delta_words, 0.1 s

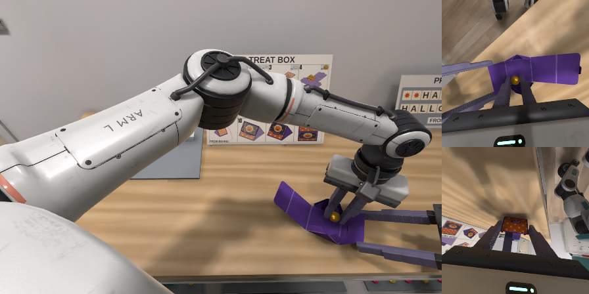R 328 456 211, -71 58 40, -49 0 -87, 75. L 283 466 254, 0 100 0, -87 0 49, 23. Base. Head 31 43. Camera 501, 0 68 73, 100 0 0

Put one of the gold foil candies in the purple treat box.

R right 0 tipaway 0 close 5 L down 16 tipaway 0 close 2 B500500500 E500500
